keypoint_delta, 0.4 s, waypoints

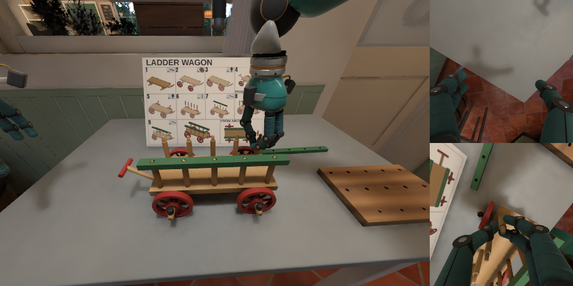R 99 197 276, 5 100 -3, 55 -5 -84, 0, tips 0 -10 145, 12 11 147, -12 2 144. L -396 170 223, 0 100 1, 58 0 -82, 118, tips 0 69 145, 12 -67 147, -12 -67 147. Base. Head -3 36. Camera 1051, 0 58 81, 100 0 0

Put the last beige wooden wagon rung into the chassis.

R500500500497501505504500495t500496500i500504500m500504500 L500500500503499497498499504t500500500i500500500m500500500 E500500
